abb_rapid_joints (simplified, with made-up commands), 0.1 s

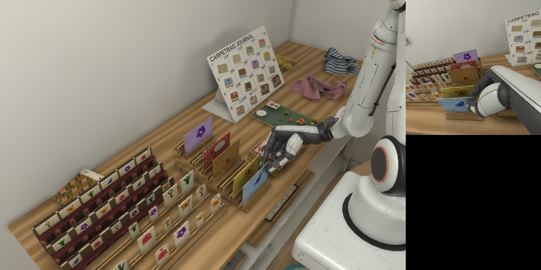R joints 53 31 143 67 69 -128, 401 -54 897, 11 75 -65, 99 -15 -1, 0, tips 21 54 177, 23 78 179, 9 62 105, -14 57 94, -31 56 84. Torso joints 583. Base. Camera 62 594 1634, 53 -55 -65, -74 -67 -3
MoveAbsJ [53.2,30.7,142.8,67.2,68.5,-127.9], v10, fine, tool0;
g_MoveTo 0.0;
Set_thumb [21.3,54.2,176.8];
Set_index [23.2,77.6,179.0];
Set_middle [9.2,61.9,105.3];
Set_ring [-13.8,56.9,94.0];
Set_little [-30.5,55.5,84.3];
Set_torso [582.6];
Set_base [0.0,0.0,0.0];

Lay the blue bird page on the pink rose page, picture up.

Set_thumb [21.4,59.2,176.8];
Set_index [23.8,74.1,178.7];
Set_middle [9.1,62.5,104.5];
Set_little [-30.5,56.4,84.2];
Set_base [0.0,-0.1,0.0];
